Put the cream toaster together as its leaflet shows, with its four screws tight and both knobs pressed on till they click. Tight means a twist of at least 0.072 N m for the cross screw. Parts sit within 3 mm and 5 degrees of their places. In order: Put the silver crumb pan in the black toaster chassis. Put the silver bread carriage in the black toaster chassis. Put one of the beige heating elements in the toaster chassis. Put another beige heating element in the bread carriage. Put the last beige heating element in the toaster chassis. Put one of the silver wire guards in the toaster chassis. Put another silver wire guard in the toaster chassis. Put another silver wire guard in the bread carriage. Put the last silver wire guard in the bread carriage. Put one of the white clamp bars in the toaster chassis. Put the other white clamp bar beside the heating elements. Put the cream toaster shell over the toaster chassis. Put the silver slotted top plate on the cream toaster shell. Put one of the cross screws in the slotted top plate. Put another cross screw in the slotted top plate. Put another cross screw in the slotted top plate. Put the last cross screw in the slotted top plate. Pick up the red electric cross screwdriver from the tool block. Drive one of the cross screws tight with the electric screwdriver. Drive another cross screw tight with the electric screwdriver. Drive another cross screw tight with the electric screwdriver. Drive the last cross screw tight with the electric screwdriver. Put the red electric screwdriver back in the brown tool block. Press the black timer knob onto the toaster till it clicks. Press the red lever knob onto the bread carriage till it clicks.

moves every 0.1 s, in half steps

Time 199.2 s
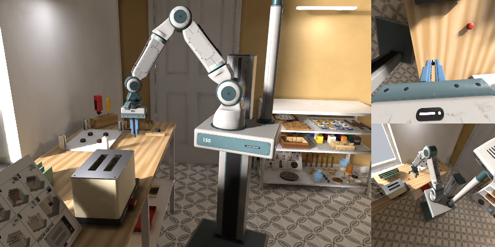C517 R442612568500600500400500505008e494483583

R505478366e501494435
R503478365e499498435
R503480365e499502435
R503484365e494506435
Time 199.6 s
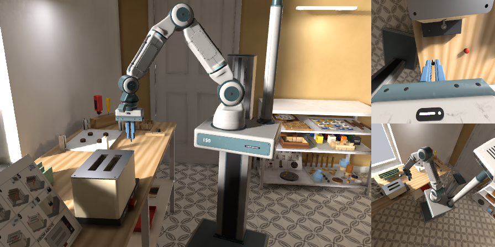C517 R443607540500600500400500505008e494482569

R505486366e491510435
R505488366e490516434
R505490366e491520433
R504492363e489526431
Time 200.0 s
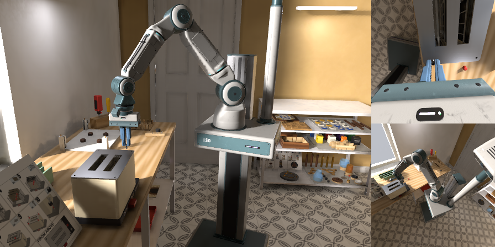C517 R444605513501600500400501505008e492485555

R504494363e487530428
R504498363e488536426
R503498365e489542424
R505498366e491546425
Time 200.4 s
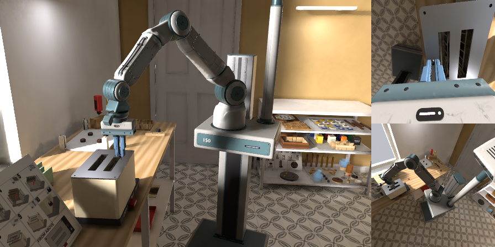C517 R445604485501600500400501505008e489493540

R505498373e492548426
R503506398e495544437
R502510430e496536455
R501508465e498520477
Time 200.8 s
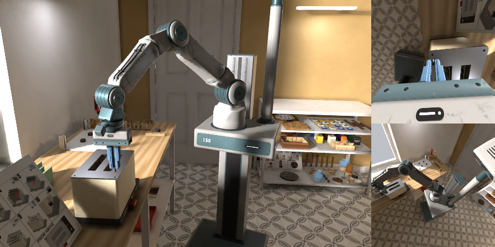C517 R446605463501600500400501505008e488502527

Re500508493
hold
hold
R499506502
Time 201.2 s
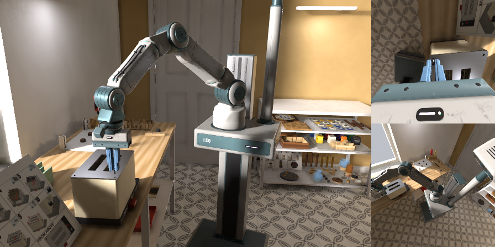C517 R446606462501600500400501505008e488503526

R499512502
R500514500
R500510500
R500508500
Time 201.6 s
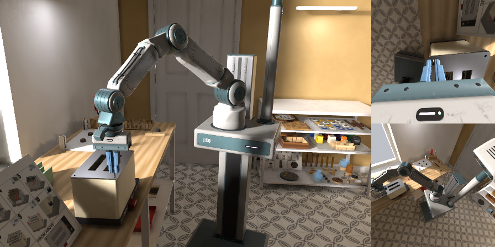C517 R446608462501600500400501505008e488504525

R499508502
R500510500
R502510501
hold
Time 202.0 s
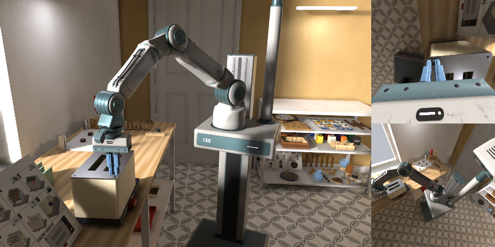C517 R446610462501600500400501505008e487505525

R500502500
hold
hold
R500504500
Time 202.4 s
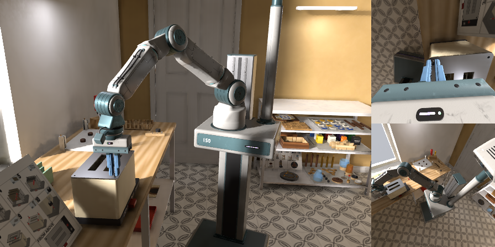C517 R446610462501600500400501505008e487505525

R500508500500500500514
R500508500500500500511
hold
hold
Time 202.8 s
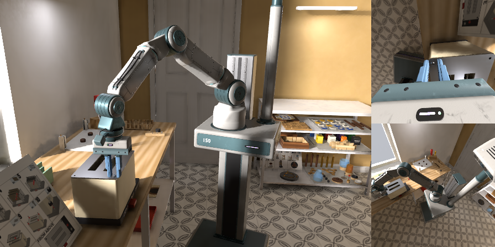C517 R446611462501600500400501505019e487505525

hold
hold
R501480510
R500464526500500500503
R500470567
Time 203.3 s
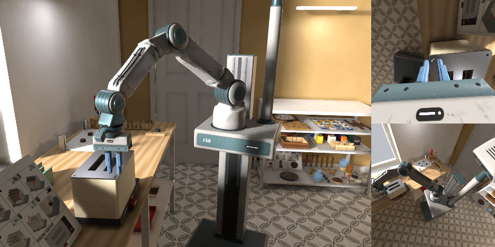C517 R446608464501600500400501505019e488502527

R499490606e504450569
R497498631e503448580
R500498635e508450581
R501500633e511456576
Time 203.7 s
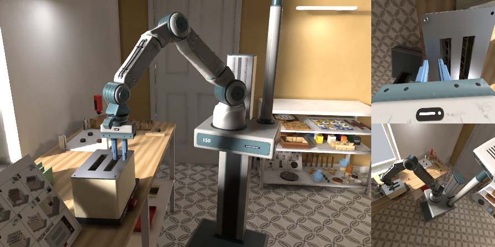C517 R445606488501600499400501505022e489492541

R502502631e513462572
R501502633e514468571
R501504633e515472569
R501508633e514478568
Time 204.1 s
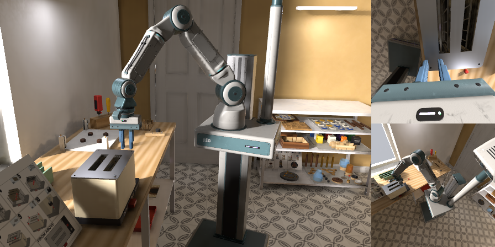C517 R446607515500600499400500505022e492485556

R501510633e510482566
R501512633e509486565
R499514632e507490564
R499518632e504496564
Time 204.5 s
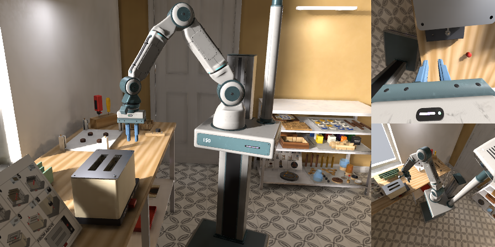C517 R446609542500600499400500505022e494482570

R499520632e503500566
R500522630e501504565
R500522630e500508567
R500522630e501512569
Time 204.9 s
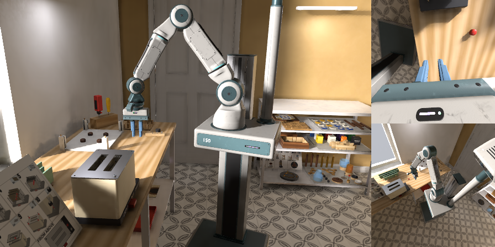C517 R446613569500600499400500505022e495483583

R501522633e502514572
R499524632e502518572
R499522632e503522573
R500524630e505526574
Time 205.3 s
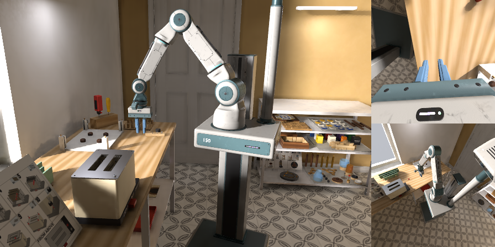C517 R445618592500600499400500505022e495486599

R500522630e508528574
R500522630e508532574
R500522630e509534575
R502524631e512538574
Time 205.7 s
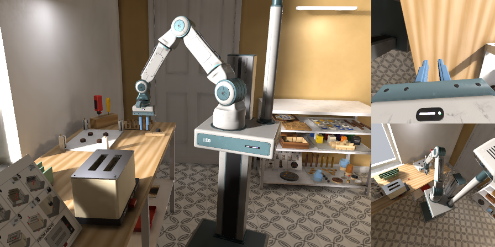C517 R445622619500600499400500505022e497493614

R500524630e513544572
R500522630
R500522630
R502522631
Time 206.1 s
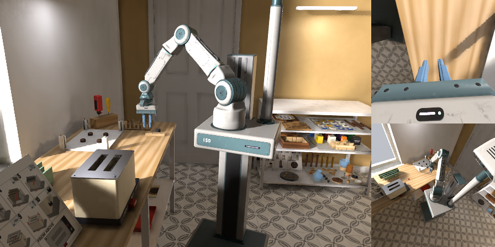C517 R445628649500600499400500505022e500502629

R500524630e515562566
R500522630e516568565
R500524630e512574560
R499530625e507582552
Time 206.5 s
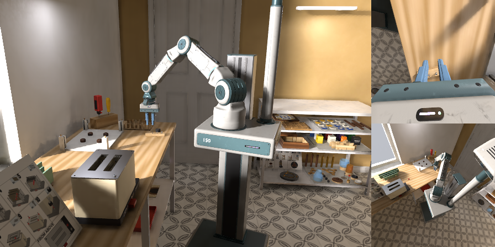C517 R446632673500600499400500505022e503516642

R498538615
R499546587
R500544557
R498530525
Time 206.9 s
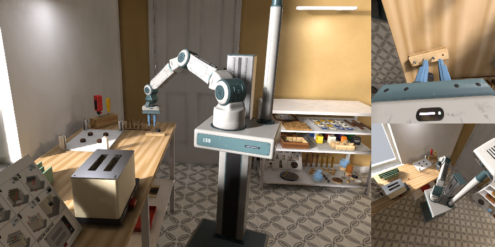C517 R446641695500600499400500505022e503533649

hold
hold
R501498498
R501504498
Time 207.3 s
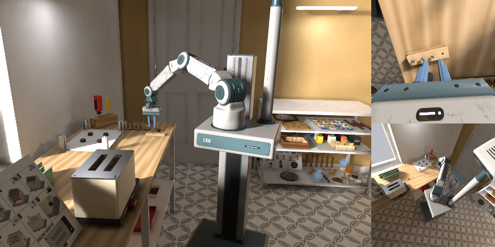C517 R445642696499600499400499505022e502534649

R501522498
R501542498
R501548498
R502542501
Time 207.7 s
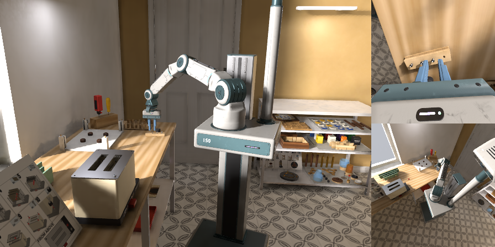C517 R446649696500600499400500505022e501539650

R500524500
hold
hold
hold
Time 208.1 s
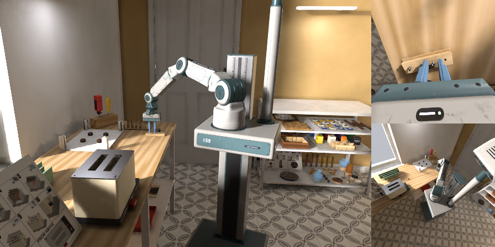C517 R446652696499600499400499505022e500541650

R500500500500500500478
hold
hold
hold
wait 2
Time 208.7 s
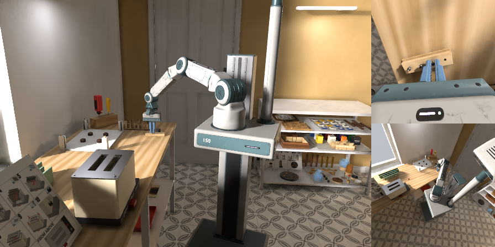C517 R446652696499600499400499506008e500541650

R500474500
R499446494
R495418466e512422484
R492414431e511404471
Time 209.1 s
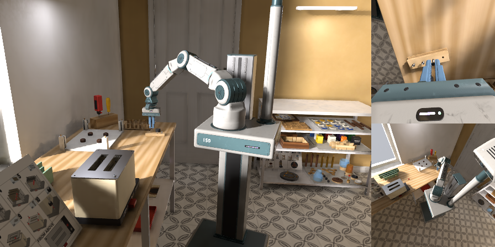C517 R445641691499600500400499506008e502533649

R486420403e504398457
R483436385e494408449
R481452374
R482466368
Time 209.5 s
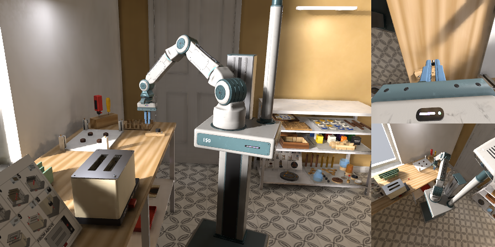C517 R442629668499600500400499505008e501513638

R482474365
R481476367e480448438
R481476367e482454439
R481476367e483458434
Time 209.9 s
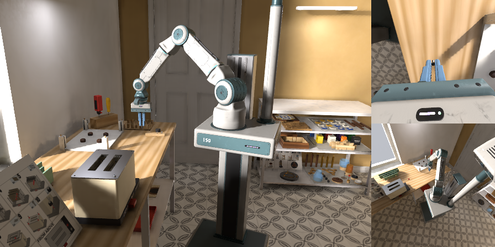C517 R438624644500600500400500506008e497502625

R482476365e480462431
R482476365e481464429
R481474367e481468429
R481474367e484474428
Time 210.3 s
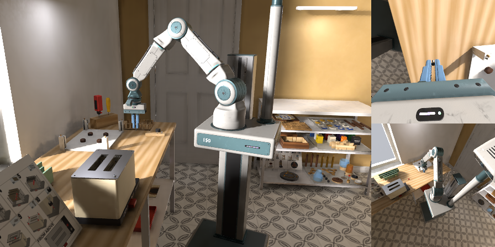C517 R434619617500600500400500505008e493494610

R481476367e484478428
R482476365e484480428
R480474364e485484431
R482476365
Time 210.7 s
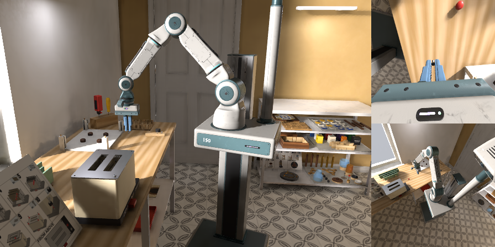C517 R430613586500600499400500505008e490490596

R481476367
R481474367
R479474366e486500436
R481476367e487506439
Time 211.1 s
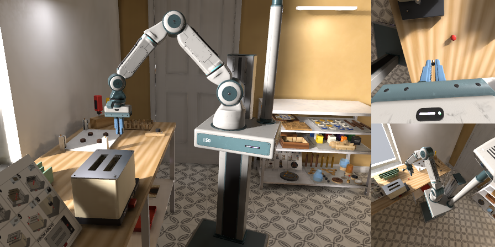C517 R426608558500600499400500505008e487489581

R481480367e485510438
R482480365e483514434
R480482364e481518433
R482486365e480524431
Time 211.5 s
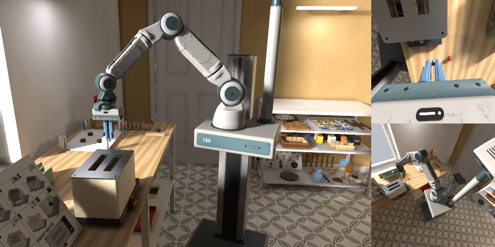C517 R422605531501600500400501505008e483491568

R480488364e480532428
R481490362e478538427
R480494364e477544424
R482498365e479550421
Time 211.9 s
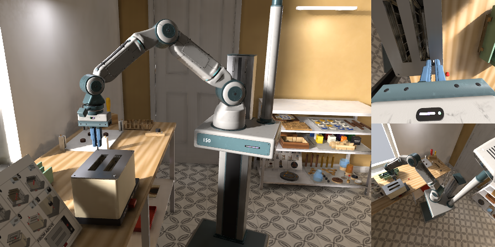C517 R418603507501600500400501505008e479499553

R482500365e482560417
R480500364e483570415
R480500364e486580410
R482502372e491590409
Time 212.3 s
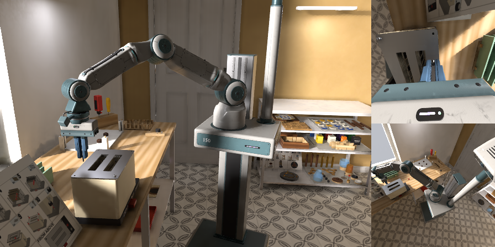C517 R414603476501600500400501505008e475513535

R488510400e495584426
R491518435
R493514470
hold
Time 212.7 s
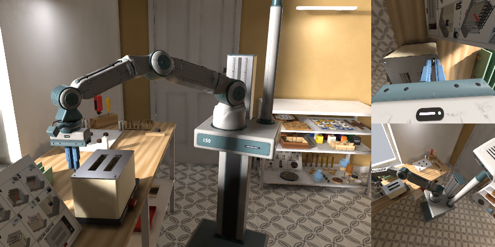C517 R412606464501600500400501505008e474527523

R497500501
hold
hold
R500506500
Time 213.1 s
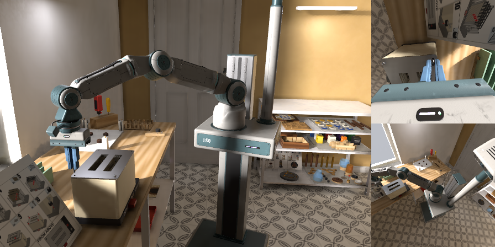C517 R412606464501600499400501505008e474528523

R500510500
R500512500
R500510500
R500510500
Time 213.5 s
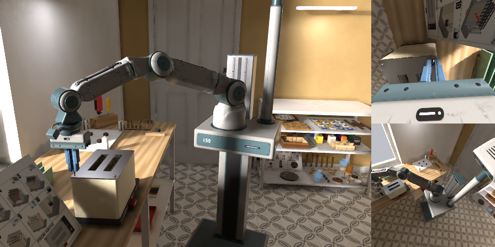C517 R412608464501600499400501505008e474528523

R500510500
R500510500
R500508500
hold
R500506500
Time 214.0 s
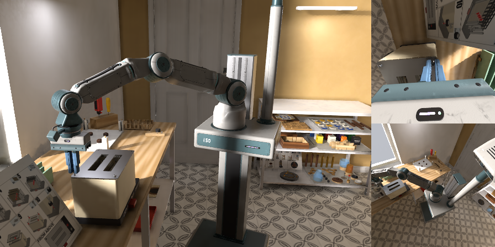C517 R412610464501600499400501505008e474529523

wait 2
R500502500
R500498500
R499496502
hold
R501498503
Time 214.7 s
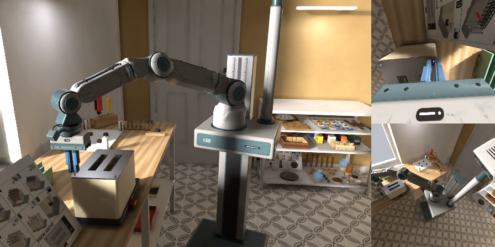C517 R412609464501600499400501505008e474529523

hold
R500504500
R500508500
hold
